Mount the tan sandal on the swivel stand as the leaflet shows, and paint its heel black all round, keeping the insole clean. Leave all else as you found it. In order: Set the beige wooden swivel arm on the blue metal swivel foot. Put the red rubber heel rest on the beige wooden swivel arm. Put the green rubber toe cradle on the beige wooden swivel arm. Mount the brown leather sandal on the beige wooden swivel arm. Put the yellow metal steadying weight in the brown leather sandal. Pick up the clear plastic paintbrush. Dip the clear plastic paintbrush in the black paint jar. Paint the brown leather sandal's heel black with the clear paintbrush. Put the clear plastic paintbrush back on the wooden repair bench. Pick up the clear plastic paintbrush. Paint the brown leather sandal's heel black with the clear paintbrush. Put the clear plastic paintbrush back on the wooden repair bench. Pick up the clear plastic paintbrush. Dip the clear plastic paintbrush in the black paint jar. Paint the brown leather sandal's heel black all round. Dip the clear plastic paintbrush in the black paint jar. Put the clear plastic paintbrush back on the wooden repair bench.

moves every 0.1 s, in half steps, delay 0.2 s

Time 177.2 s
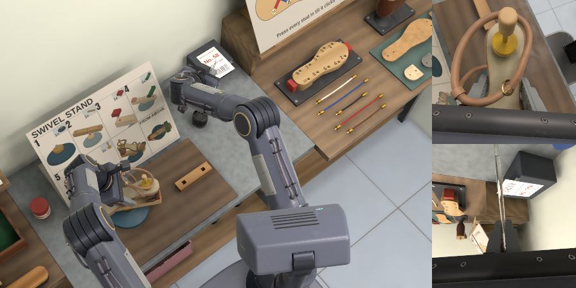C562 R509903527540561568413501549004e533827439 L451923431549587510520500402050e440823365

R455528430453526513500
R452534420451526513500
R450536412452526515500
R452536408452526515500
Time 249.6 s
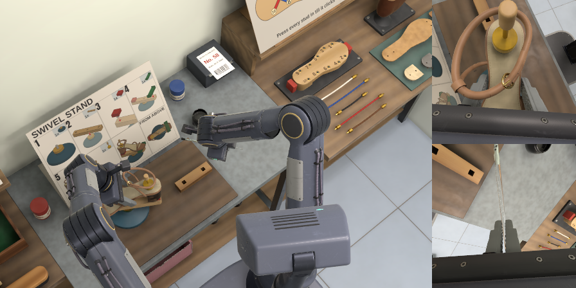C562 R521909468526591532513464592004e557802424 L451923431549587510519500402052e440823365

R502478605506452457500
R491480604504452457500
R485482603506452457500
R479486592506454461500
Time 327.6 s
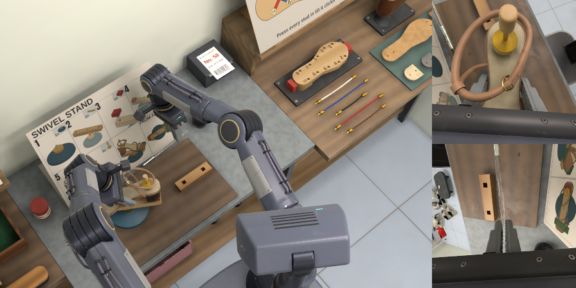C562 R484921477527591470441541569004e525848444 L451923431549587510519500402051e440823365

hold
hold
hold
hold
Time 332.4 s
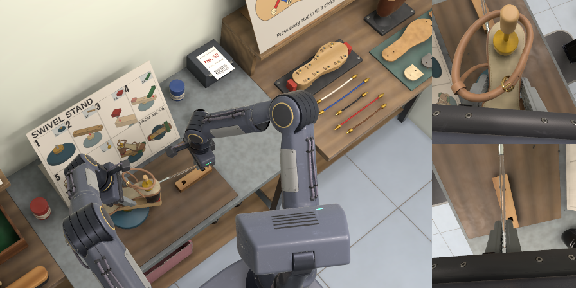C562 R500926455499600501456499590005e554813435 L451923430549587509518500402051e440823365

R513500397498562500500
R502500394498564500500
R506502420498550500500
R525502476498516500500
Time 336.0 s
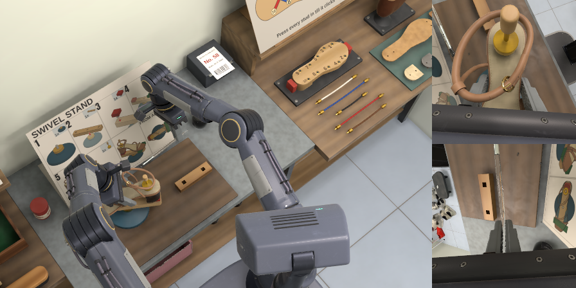C562 R484921477525593472439537570004e528845444 L451923430549586510519500402051e440823365

R525504480533500529500
R542508469519502519500
R557512461509502509500
R564512456
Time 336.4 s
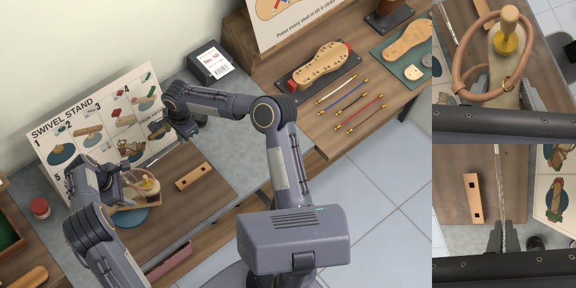C562 R488922475504600497435505576004e546826443 L451923430549587510519500402051e440823365

R559512449500502500500
R544512445
R524508442
R501502441
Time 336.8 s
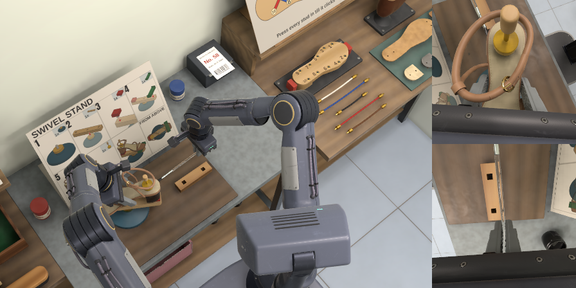C562 R500925466500600501436499577004e556817439 L451923430549587510519500402051e440823365

R481498468
R471498508
R462500540500486500500
R448500556500468502500
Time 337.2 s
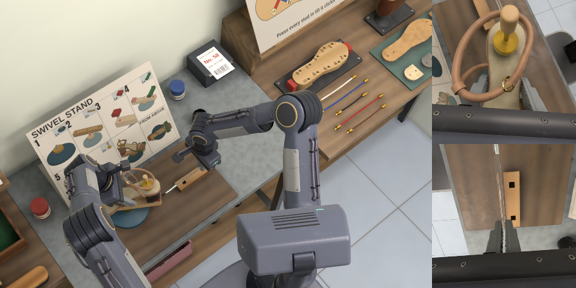C562 R501926456500600501437499577004e556814437 L451923430549587510519500402051e440823366

R432500561500448502500
R414500561500434502500
R443500551502452502500
R502498530500486502500
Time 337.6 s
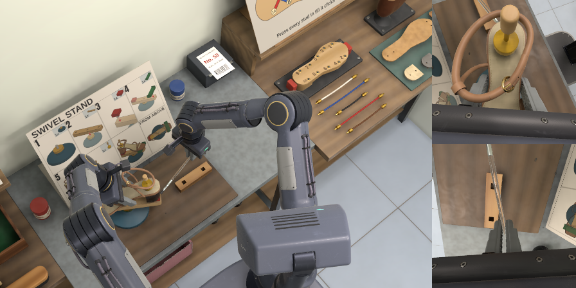C562 R492926466501600500419501559005e550822442 L451923431549587510520500402051e440823365

R547494501500518502500
R559494477500530502500
R558492457500538500500
R559490447500542500500e537456476
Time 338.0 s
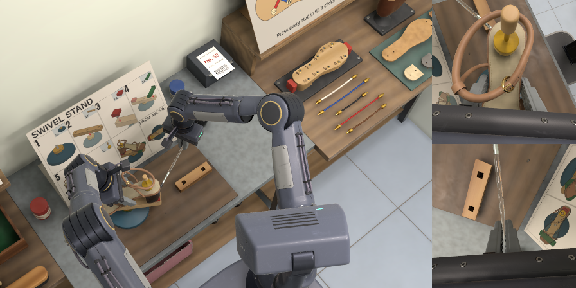C562 R489926473500600500411500545004e550826444 L451923431549587510520500402051e440823365

R554488441500542498500e532458473
R547488438500542498500
R537488436500542500500
R534488428500544500500
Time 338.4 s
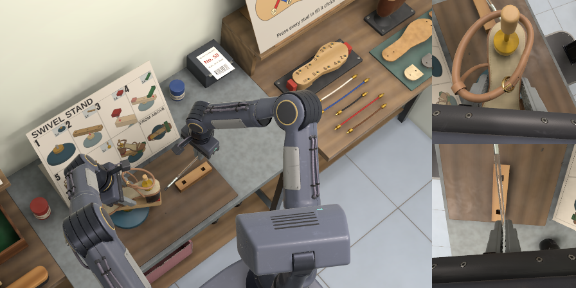C562 R501924463500600501428499569004e558816439 L451923431549587510520500402051e440823365

R529490423500546500500
R520488418498548500500
R512488415498550498500
R506488416500548498500
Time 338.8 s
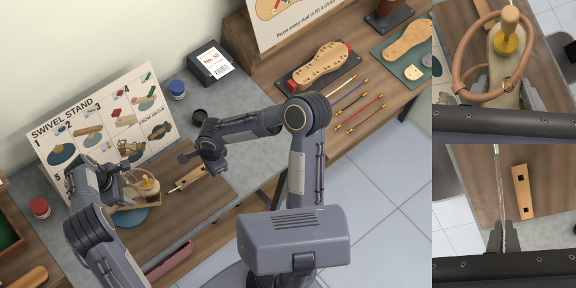C562 R508923450500600501450499587004e560807431 L451923431549587510520500402051e440823365

R498488417500548500500
R488488419500548500500
R480490422498548500500
R474490423498550500500
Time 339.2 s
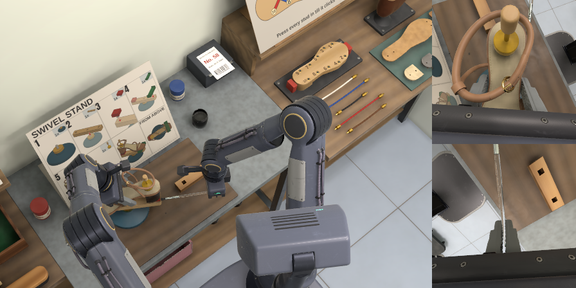C562 R509920431500600501488499599004e558800422 L451923431549587510520500402051e440823365

R469488428500550500500
R466488436500546500500
R463492457500534500500
R461496486
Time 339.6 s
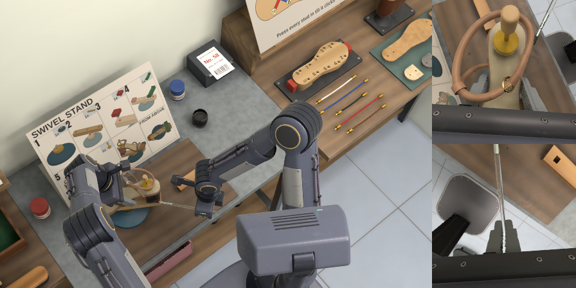C562 R504918415501600500523500597004e550796415 L451923431549587510520500402051e440823365

R478498515
R503500536
R518500536
R515498522
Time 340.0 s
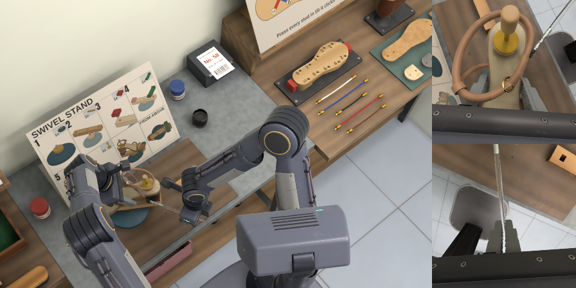C562 R497917411501600500538499593004e545796413 L451923431549587510519500402051e440823365

R514500510
R515500504
R513500504
hold
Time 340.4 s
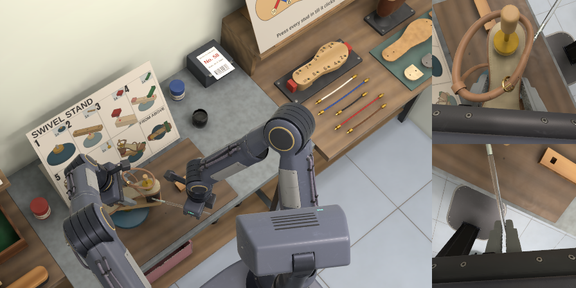C562 R500917416501600500536500593005e548797415 L451923431549587510520500402051e440823365

hold
R504498501
R511498504500504500500
R516500502
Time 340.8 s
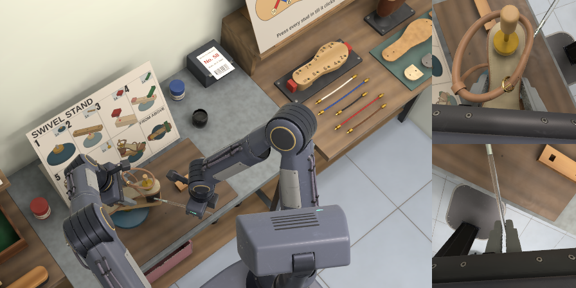C562 R501917416500600500536500593005e549797415 L451923431549587510520500402051e440823365

R515500478502508500500
R511502450502514500500
R497508452
R486518472500500500500
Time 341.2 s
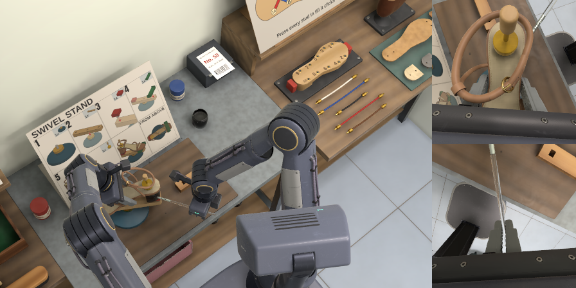C562 R503917415501600499537500593004e550796414 L451923431549587510520500402051e440823365

R479524493500494500500
R477524506500494500500
R471514508
R469504511
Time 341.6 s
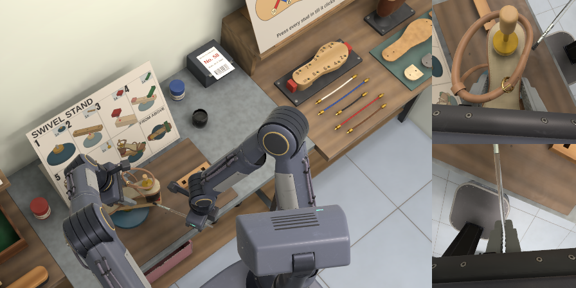C562 R501921408501600500539500592004e543797413 L451923431549587510520500402051e440823365

R488500526
R510500539e522508525
R517498530e523506521
R514498514e511500508
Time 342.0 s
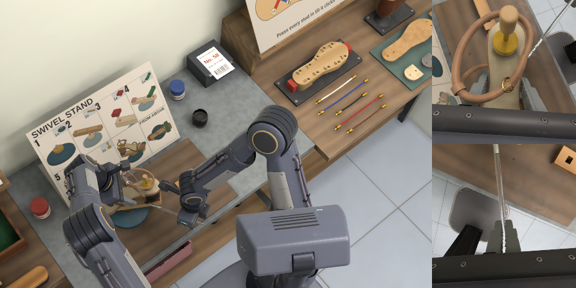C562 R496923411501600500538500593004e539799415 L451923431549587510520500402051e440823365

R513500504502504500500e504498499
R515500504e504498499
R515500504e506498499
R514500498500506500500e504496497
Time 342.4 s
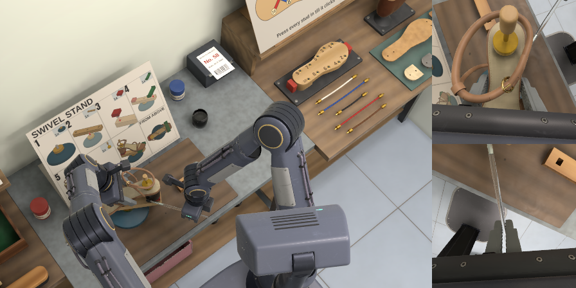C562 R498923416500600500536500593005e543800418 L451923431549587511520500402051e440823365

R509500468500512500500
R506498446502514500500
R520498473502498500500
R539496518500476500500
